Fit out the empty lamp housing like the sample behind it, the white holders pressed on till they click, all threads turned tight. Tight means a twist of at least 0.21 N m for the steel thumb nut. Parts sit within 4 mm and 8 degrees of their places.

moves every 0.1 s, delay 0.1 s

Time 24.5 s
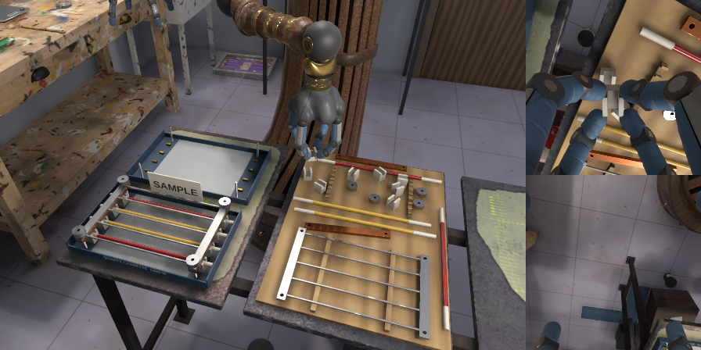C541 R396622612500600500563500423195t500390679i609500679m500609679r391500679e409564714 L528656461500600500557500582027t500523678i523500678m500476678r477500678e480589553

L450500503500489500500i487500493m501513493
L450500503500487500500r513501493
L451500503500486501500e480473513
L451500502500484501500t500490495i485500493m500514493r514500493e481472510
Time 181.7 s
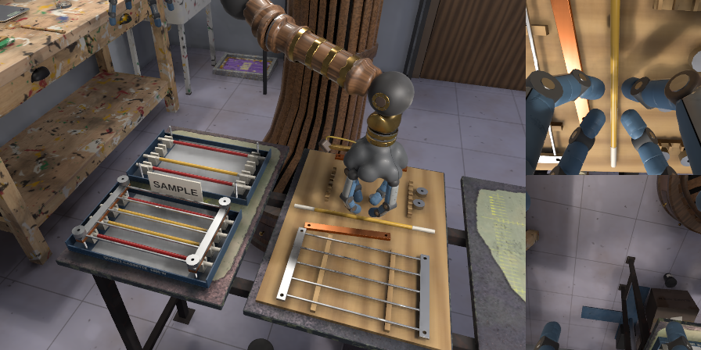C541 R396622612500600500563500423195t500390679i609500679m500609679r391500679e409564715 L561666421500600500450500586031t500525679i526500678m500474679r474500679e491571494

L501520501e505507501
L501516500e503504501
L501510500
L501506501t500496500i498500501m500503500r503500500
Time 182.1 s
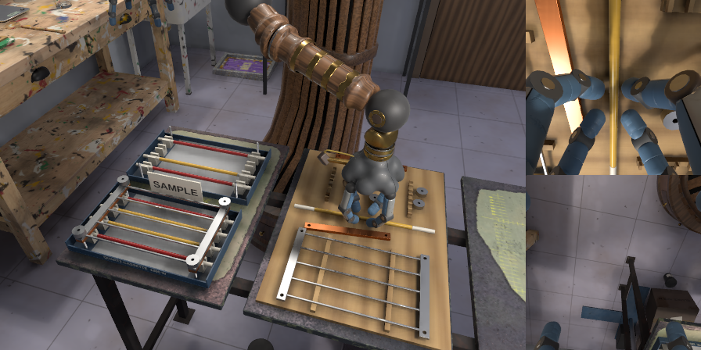C541 R396622612500600500563500423195t500390679i609500679m500609679r391500679e410564715 L561674421500600501450499586031t500525679i526500678m500474679r474500679e494575494

L501503501t500494500i493500501m500509500r508500500
L501503501t500494500i489500500m499510500r511500500
Lt500494500i494500500m500506500r505500500
Lt500497499i497500499r503500499
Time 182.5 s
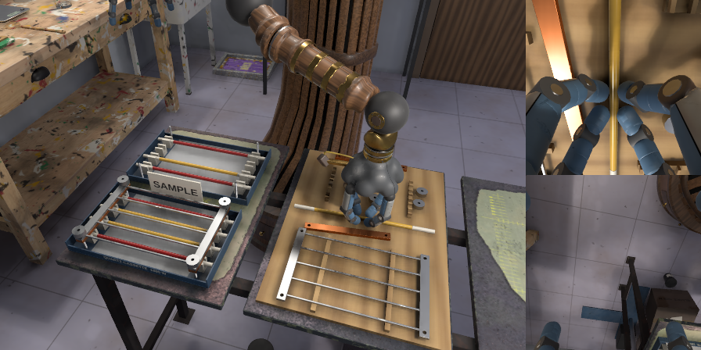C541 R396622612500600500563500423195t500390679i609500679m500609679r391500679e409564715 L561675421500600500450500586016t500518679i518500679m500483679r482500679e494575495

Lt500495497i493500496m500507496r507500496
hold
Lm500506497r506500497
Lt500500501i499500500m500501500r501500500
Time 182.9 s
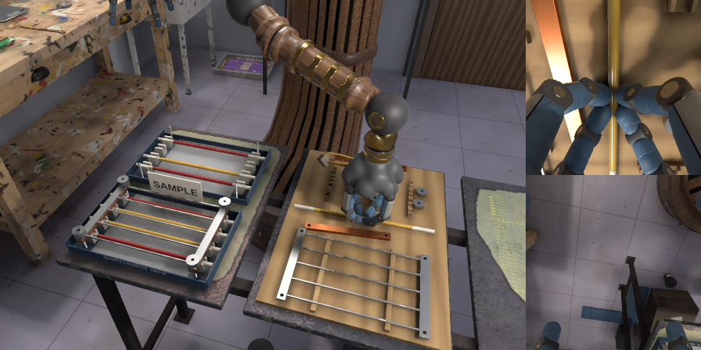C541 R396622612500600500563500423195t500390679i609500679m500609679r391500679e409564715 L561675421500600500450500586012t500516678i516500678m501485678r484500678e494575495

L500503500t500502501i502500501m500498501r498500501
L500502500t500503501i503500501m500497501r497499501
L501501500t500504501i504501501m500496501r496499501
L501498500t500504501i505501501m499496501r495500501
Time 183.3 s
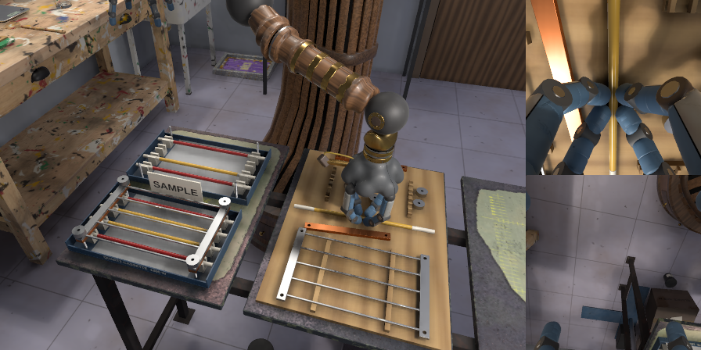C541 R396622612500600500563500423195t500390679i609500679m500609679r391500679e409564715 L561675421500600501450499586014t500517678i517499678m501483678r483500678e494575495

L501493500t500508501i508501501m499491501r492500501
L500485500t500507500i507500500m499492500r493500500
L500478501t500504500
L501475501i502500500m500498500r498500500e492488499
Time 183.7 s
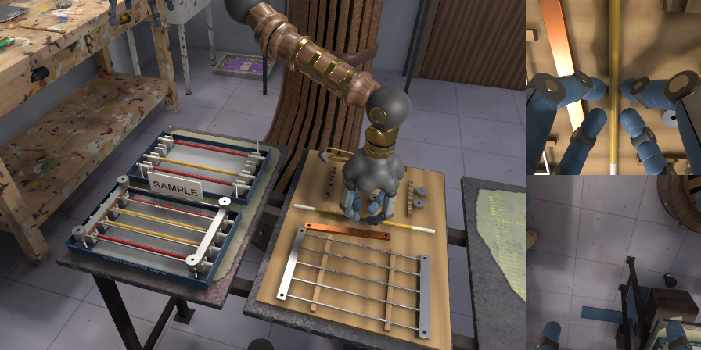C541 R396622612500600500563500423195t500390679i609500679m500609679r391500679e409564715 L560671421500600500450499586030t500525679i525500679m500475679r475500679e493574495

L502476500e493488498
L501481500500500500500e495491498
L501489500
L501495500
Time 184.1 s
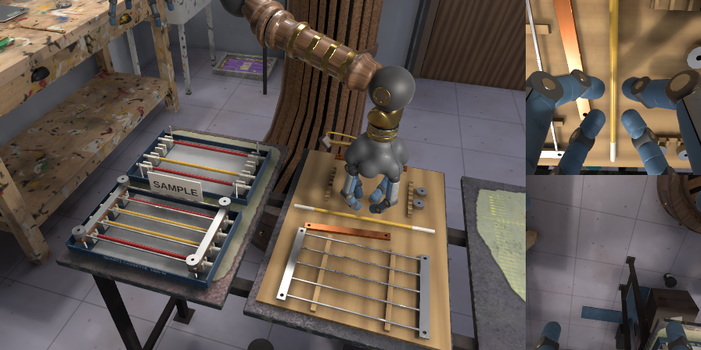C541 R396622612500600500563500423195t500390679i609500679m500609679r391500679e410564715 L560661421500600500450500586032t500526679i526500679m500474679r474500679e491570494

hold
hold
L501502500
L501505500
L501509501
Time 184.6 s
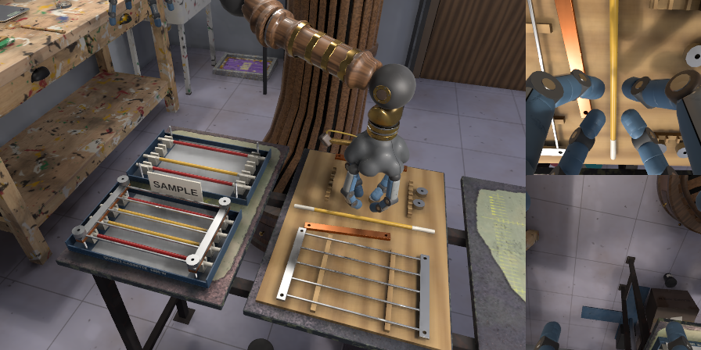C541 R396622612500600500563500423195t500390679i609500679m500609679r391500679e410564715 L560661421500600500450500586032t500526679i526500679m500474679r474500679e490569494

L502513501
L502519501
L501523500
L501520500
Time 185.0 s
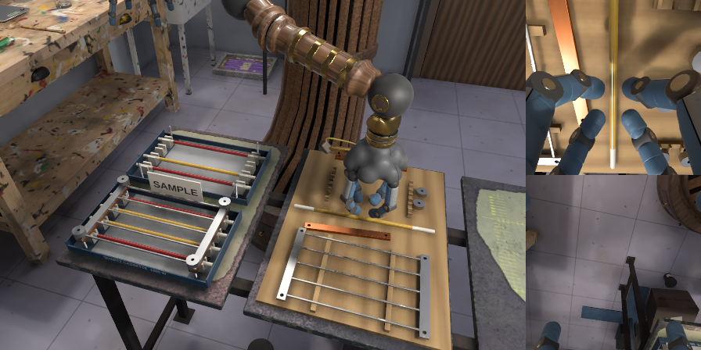C541 R396622612500600500563500423195t500390679i609500679m500609679r391500679e410564715 L561667421500600500450500586032t500526679i526500679m500474679r474500679e492572495

L501515500e503504500
L501510501
L500506500t500496500i497500500m500503500r503500500
L501504500t500491500i492500500m500508500r508500500
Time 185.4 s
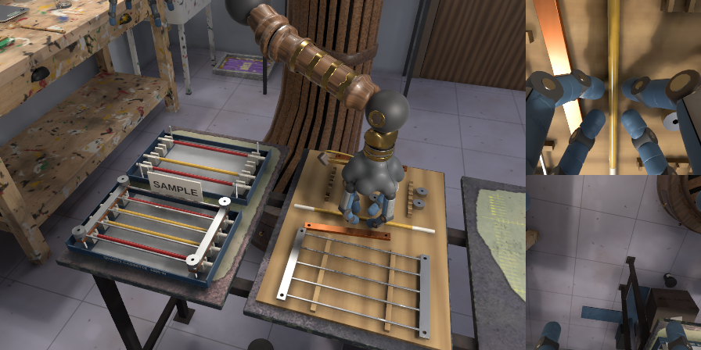C541 R396622612500600500563500423195t500390679i609500679m500609679r391500679e410564715 L561674421500600500450500586032t500526679i526500679m500474679r474500679e494575495

L501503501t500497498i496500498m500504498r504500498
L501503501t500486492i480500489m500520489r520500489
Lt500477486i467500478m500533478r533500478
Lt500475485i466500476m500534476r534500476
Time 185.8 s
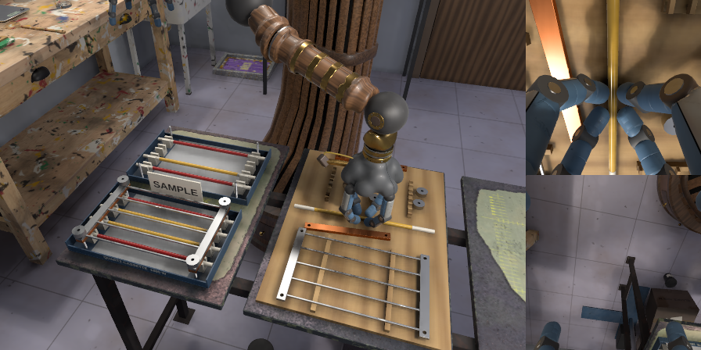C541 R396622612500600500563500423195t500390679i609500679m500609679r391500679e410564715 L561675421500600500450500586014t500517676i517500676m500483676r483500676e494576495

Lt500481487i470503478m498530478r529497479
L501499500t500482488i469504477m497531477r529497478
L501497500t500481487i469504475m497532475r530496477
L501496500
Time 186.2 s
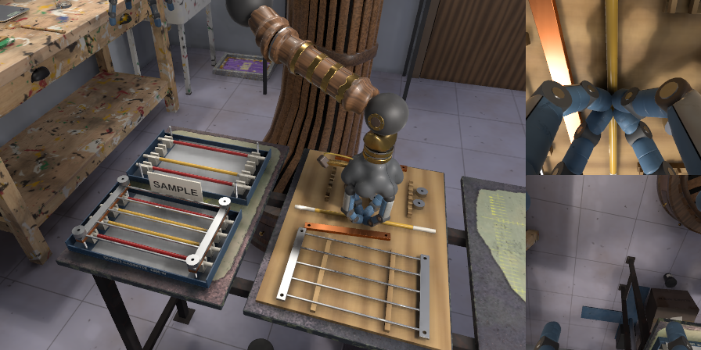C541 R396622612500600500563500423195t500390679i609500679m500609679r391500679e409564715 L561676421500600500450500586004t500511674i512497675m502487675r489502674e494576495

L501495500i469505475
L501493500
L500491501r529495477
L500489501
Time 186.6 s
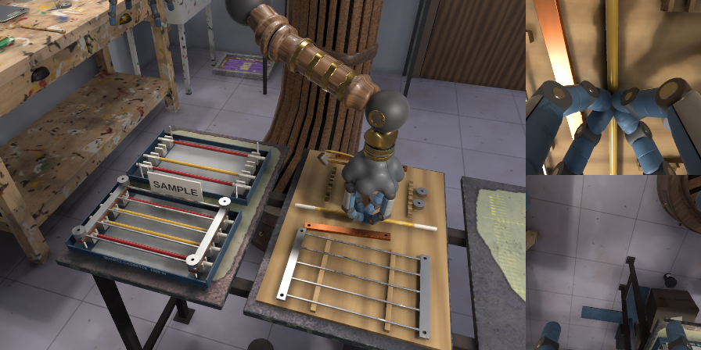C541 R396622612500600500563500423195t500390679i609500679m500609679r391500679e409564715 L561673421500600500450500586004t500511674i512498675m502487675r489502674e494575495

L501481500i469506475m496532475r529494477
L501474500e493488498
L497471502e489485500
L491472506t500482488i469507475r530493477e486486505
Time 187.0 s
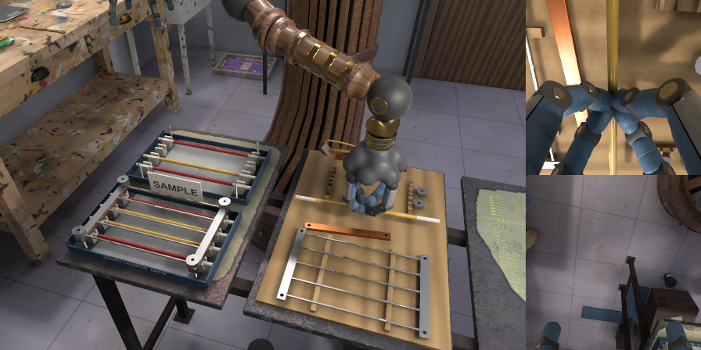C541 R396622612500600500563500423195t500390679i609500679m500609679r391500679e409564715 L560665421500600500450500586004t500511674i512498675m502487675r489502674e491572495

L482479511500501500500e482490514
L473486516r530492477e478492522
L464494522e475493530
L458498525e473493536
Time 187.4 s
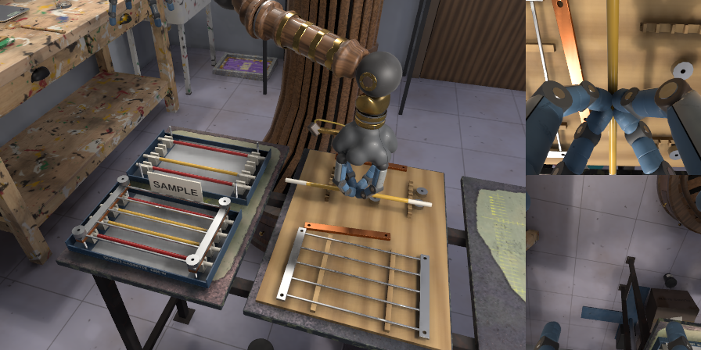C541 R396622612500600500563500423195t500390679i609500679m500609679r391500679e410564715 L553656425500600499450500587004t500511674i512498675m502487675r489502674e483567500

L454499526i468508474m495533474r529491476e474492539
L454500527e476492540
L455500526e478490540
L455500526501501500500i468509474r529490476e481490539
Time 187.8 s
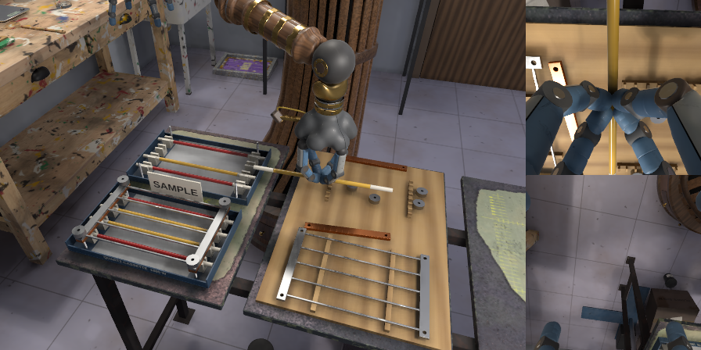C541 R396622612500600500563500423195t500390679i609500679m500609679r391500679e409564715 L533656436500600499450501587004t500511674i512498675m502487675r489502674e472563518

L454500525e483489539
L454500526e485489539
L454500526t501482488m494533474r529488476e487488538
L455500526e488486537
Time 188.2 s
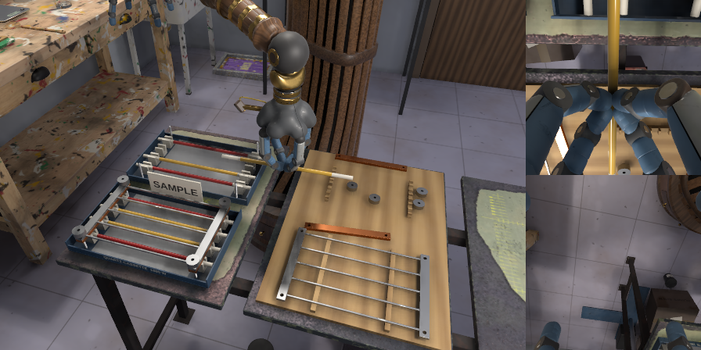C541 R396622612500600500563500423195t500390679i609500679m500609679r391500679e409564715 L512656447500600500451501587004t500511674i512498675m502487675r489502674e464559536

L455500526t501482488i469510474
L455499526501501501500
L455499526
L454500526t501483488i468511474r530487476e495487533
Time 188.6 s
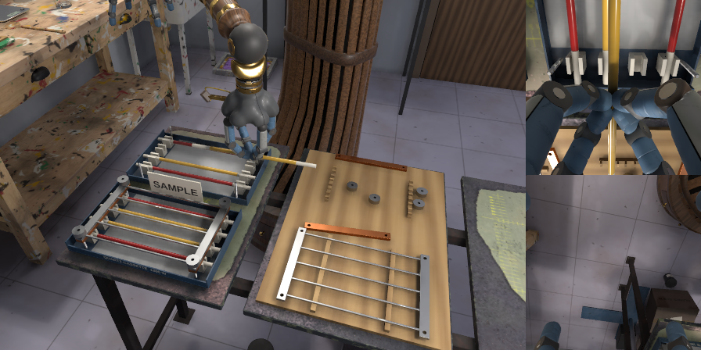C541 R396622612500600500563500423195t500390679i609500679m500609679r391500679e409564714 L491656459500600500452500587004t500511674i512498675m502487675r489502674e459553552

L454502526e497489531
L456502525e498490528
L462503521500501501500e499492521
L470503517t501483488i468512474m493533474r529486476e500495517
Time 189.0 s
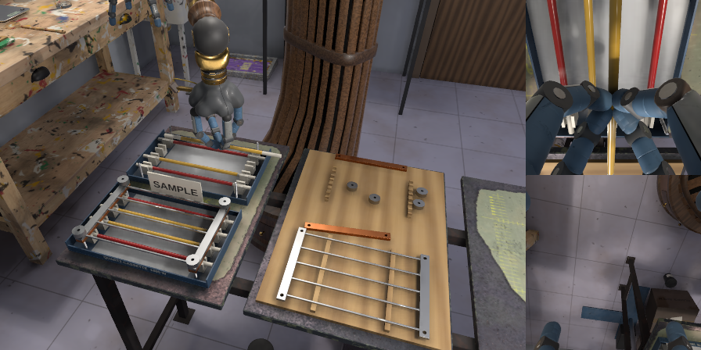C541 R396622612500600500563500423195t500390679i609500679m500609679r391500679e409564714 L471656470500600500452500588004t500511674i512498675m502487675r489502675e458549566

L480503512e501498511
L488503507e501500506
L495502503t501483488m492533473r530485475e500500502
Lt501483488
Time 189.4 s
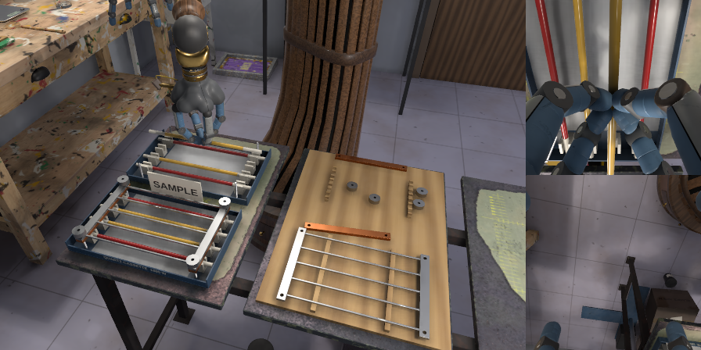C541 R396622612500600500563500423195t500390679i609500679m500609679r391500679e409564714 L460658476500600500452500588004t500511674i512498675m502487675r489501675e458547572

Lt501483488i468513473r530484475
Lt501483488
L502499500500500500500t501483488
Lt501483489
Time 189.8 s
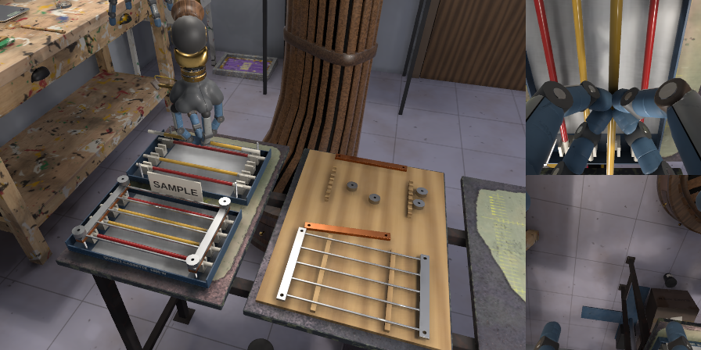C541 R396622612500600500563500423195t500390679i609500679m500609679r391500679e409564714 L460658476499600500452500588004t500511674i512498675m502487675r489501675e458547572

L501501500t501483489i468514473m491533473r529484475
L501503500500499500500t502483489
L501507500t502483489r529483475
L501511501500499501500t502483489
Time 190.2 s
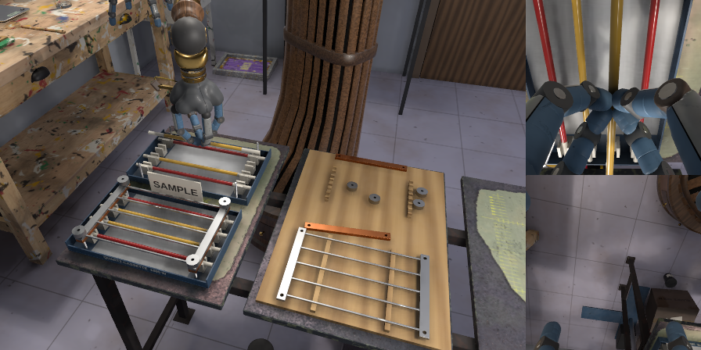C541 R396622612500600500563500423195t500390679i609500679m500609679r391500679e409564714 L460659476500600500452500588004t500511674i512498675m502487675r489501675e458548572

L501515501500499501500t502484489
L502515500t502484489
L502513499t502484489i468515473m490533473r530482475
L501509500t502484489i468515472
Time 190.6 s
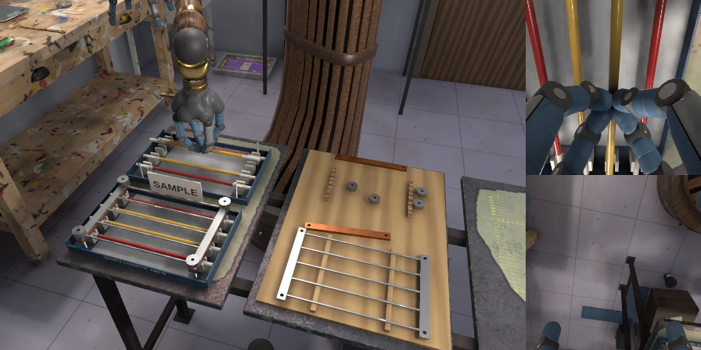C541 R396622612500600500563500423195t500390679i609500679m500609679r391500679e409564714 L460666476499600500451500587004t500511674i512498675m502487675r489501675e459551571

L501505500t502484489
L502504500t502484489
L502505500t502484489r529481475
L502506500t502484489i468516472
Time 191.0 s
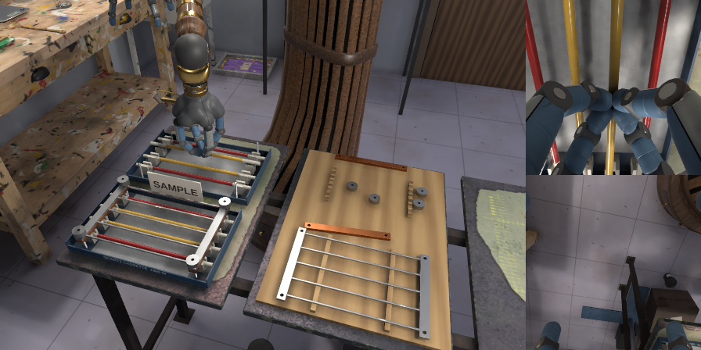C541 R396622612500600500563500423195t500390679i609500679m500609679r391500679e409564714 L460669476499600500451499587004t500511674i512498675m502487675r489501675e460553570

L502506500t502484489e500501496
L501506500t502484489
L500504499t502484489m489533472
L501503499t502484489
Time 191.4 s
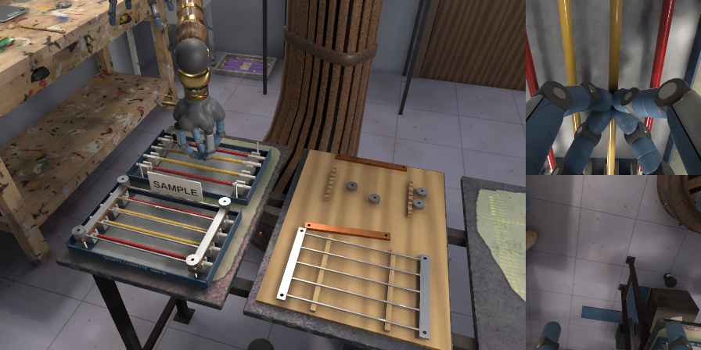C541 R396622612500600500563500423195t500390679i609500679m500609679r391500679e409564714 L460671476499600500451500587004t500511674i512498675m502487675r488501675e460554569

Lt502484489
L501501499t502484489
Lt502484489i468517471
Lt502484489
Lt502485490
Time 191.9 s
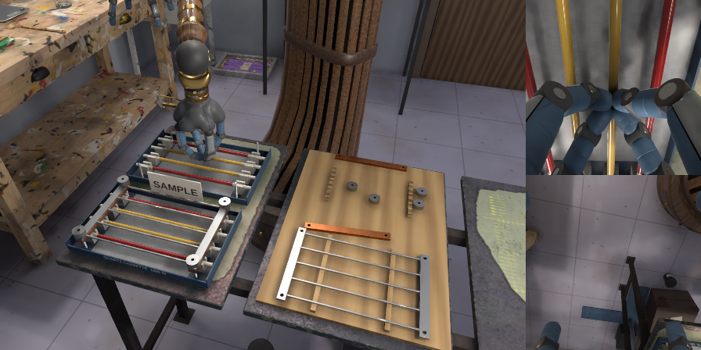C541 R396622612500600500563500423195t500390679i609500679m500609679r391500679e409564714 L460672476499600500451499587004t500511674i512498675m501487675r488501675e460555569

Lt501492495i481509487m496518488r517495488
L501500499t500499500i499500500m500501500r501500500
Lt500501500i501500500m500499500r499500500
Lt500501500i502500500m500498500r498499500
L501497499t500501499i502500499m500498499r498499499
